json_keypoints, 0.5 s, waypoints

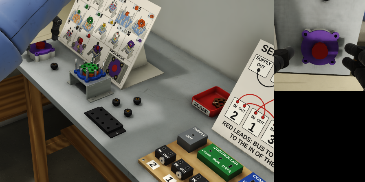R 621 264 65, 0 1 -100, -99 12 0, 95, tips 0 -60 177, 15 58 178, -15 58 178. Camera -159 -977 832, 60 57 -56, 71 -70 5
{"arm": {"points": [620.9, 262.9, 185.3, 678.0, 256.9, 65.1, 563.3, 270.2, 65.5], "thumb": [0.0, -59.8, 176.5], "index": [15.2, 58.0, 178.0], "middle": [-15.2, 58.3, 178.1]}}

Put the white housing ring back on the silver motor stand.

{"arm": {"points": [620.0, 262.1, 144.9, 677.7, 256.4, 24.9, 562.4, 269.9, 24.9], "thumb": [0.0, -60.1, 176.5], "index": [15.2, 58.4, 178.0], "middle": [-15.2, 58.7, 178.0]}}
